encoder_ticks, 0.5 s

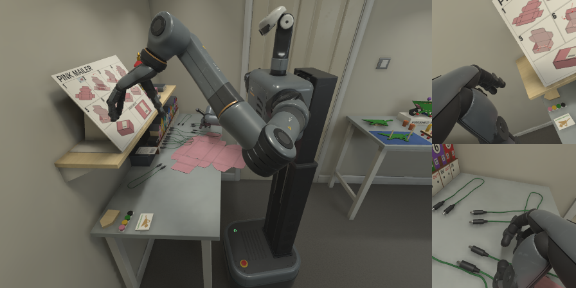R joints -23 13 23 105 -15 -66 105, 322 -614 44, 46 -11 -88, -36 -93 -7, 11, tips 17 27 108, 26 65 109, 6 44 75, -13 40 67. L joints 62 72 -22 117 74 -101 50, 555 241 523, 0 0 -100, -100 0 0, 96, tips 17 13 122, 29 -106 123, 6 -107 125, -18 -107 121. Torso joints 734. Base. Camera 427 817 743, -13 -85 -51, -99 15 0
1784,2191,2306,3247,1877,1299,3247,11,17,27,108,26,65,109,6,44,75,-13,40,67,2755,2864,1802,3378,2893,898,2615,96,17,13,122,29,-106,123,6,-107,125,-18,-107,121,734,0,0,2048

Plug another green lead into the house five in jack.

1782,2192,2304,3235,1875,1313,3250,11,17,28,108,25,65,109,6,44,75,-13,41,66,2755,2863,1801,3378,2892,898,2615,96,17,13,122,29,-106,123,6,-107,125,-18,-107,121,734,0,0,2048
